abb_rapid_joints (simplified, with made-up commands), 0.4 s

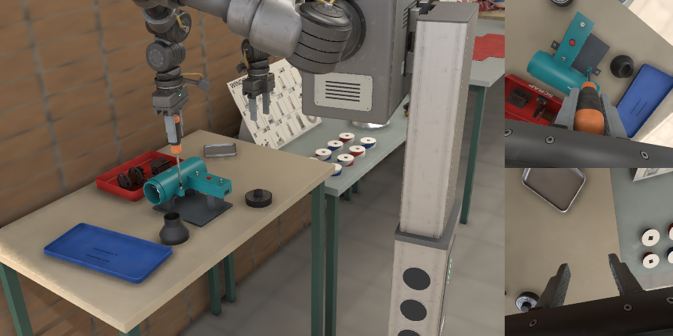R joints 89 44 -114 107 -66 -7 -18, 469 -321 151, 0 1 -100, -19 -98 0, 56. L joints 110 5 -131 100 -48 14 -168, 508 93 237, -1 0 -100, -16 99 0, 29. Torso joints 885. Base. Camera -276 1201 791, 41 -80 -44, -90 -44 -4
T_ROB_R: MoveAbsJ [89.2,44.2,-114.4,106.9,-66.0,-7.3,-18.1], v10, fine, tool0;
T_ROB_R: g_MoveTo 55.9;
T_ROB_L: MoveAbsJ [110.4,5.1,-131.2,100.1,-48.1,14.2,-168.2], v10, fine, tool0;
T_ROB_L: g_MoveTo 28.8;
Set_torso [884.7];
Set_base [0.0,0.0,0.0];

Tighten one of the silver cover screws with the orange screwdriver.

T_ROB_L: MoveAbsJ [108.0,7.4,-125.1,99.8,-54.9,12.6,-131.6], v80, fine, tool0;
T_ROB_L: g_MoveTo 0.2;
